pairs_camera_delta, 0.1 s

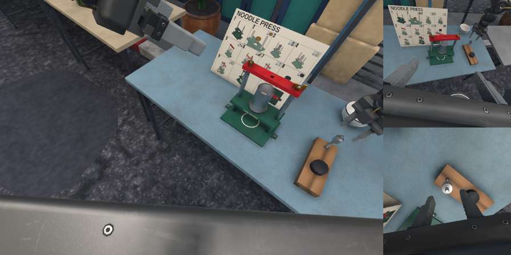R 530 11 588, 0 52 86, 23 83 -50, 50. L -20 -162 282, 69 5 72, 45 75 -48, 110. Base. Camera 669, 0 -52 -85

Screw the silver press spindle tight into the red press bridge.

R: position x=-1 y=+13 z=+23 rotation rx=-0.5 ry=+0.0 rz=+0.0 | L: position x=+0 y=+0 z=+0 | base forward=+0 left=+0 turn_left=+0.0
